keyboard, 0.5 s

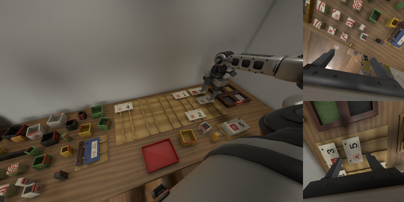R 331 422 481, 0 100 -1, 28 -1 -96, 71. L -401 333 -20, 0 100 0, 86 0 52, 110. Base. Head -31 45. Camera 486, 0 71 71, 100 0 0

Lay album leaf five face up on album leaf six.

R> f11
